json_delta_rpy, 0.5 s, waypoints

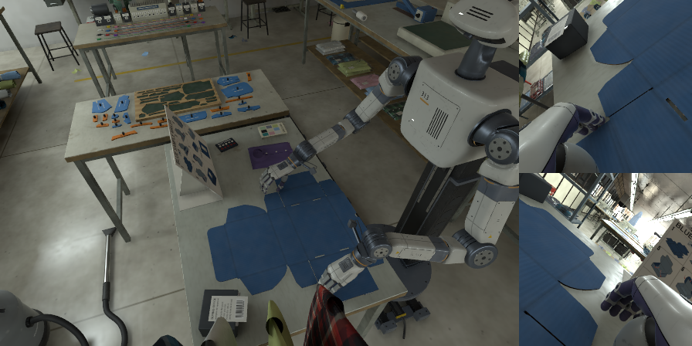R 590 -225 809, 38 5 -92, 91 13 38, 56, tips 15 12 125, 21 82 125, 4 83 125, -12 84 122, -28 86 109. L 515 227 797, -6 0 -100, -100 -1 6, 96, tips 15 12 123, 21 -106 124, 5 -105 125, -13 -107 122, -28 -104 102. Base. Camera 877 608 1799, -19 -68 -71, -95 31 -4

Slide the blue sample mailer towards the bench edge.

{"right": {"position": {"x": -23.6, "y": 3.6, "z": -5.1}, "rotation": {"roll": 0.0, "pitch": 0.5, "yaw": 2.0}, "grip": 0.69, "thumb": {"thumb_x": 0.5, "thumb_y": -9.9, "thumb_z": -0.2}, "index": {"index_x": 0.0, "index_y": 0.2, "index_z": 0.0}, "middle": {"middle_x": 0.0, "middle_y": 0.6, "middle_z": 0.0}, "ring": {"ring_x": 0.0, "ring_y": -0.2, "ring_z": 0.0}}, "left": {"position": {"x": -38.6, "y": 1.6, "z": -1.7}, "rotation": {"roll": 0.0, "pitch": 1.0, "yaw": 2.0}, "thumb": {"thumb_x": 0.0, "thumb_y": -0.2, "thumb_z": 0.1}, "index": {"index_x": 0.1, "index_y": 0.4, "index_z": 0.1}, "middle": {"middle_x": -1.0, "middle_y": 3.0, "middle_z": 0.4}}, "base": {"forward": 0.0, "left": -0.1, "turn_left": 0.0}}
